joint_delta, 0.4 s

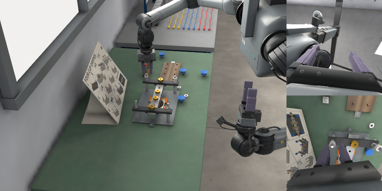R joints 75 62 -93 84 -74 -6 23, 481 -442 139, 0 0 -100, -100 1 0, 30. L joints -42 8 16 133 6 95 24, 176 294 479, -10 -30 95, 19 93 32, 94. Torso joints 566. Base. Camera 585 1337 1191, -4 -83 -56, -100 7 -4

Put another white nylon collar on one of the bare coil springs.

R431650510698545455621500 L501500500500500500500500 B500500500
